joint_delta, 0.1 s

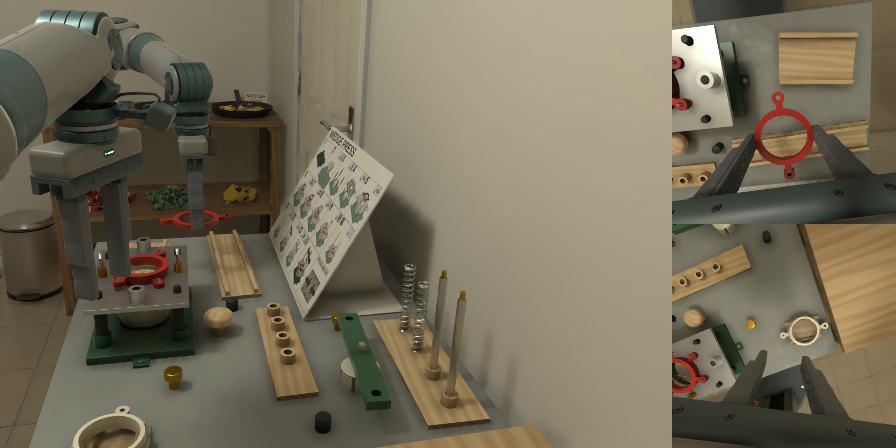R joints 100 57 -80 131 -74 99 -73, 441 -264 1018, 0 1 -100, -50 -86 -1, 52. L joints 103 41 -103 113 97 -82 72, 558 195 926, 1 0 -100, -3 100 0, 87. Torso joints 645. Base. Camera 536 -932 1326, 25 90 -35, 97 -25 4

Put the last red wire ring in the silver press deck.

R498501499501497498500500 L518432513535525505590490 T502 B500500500
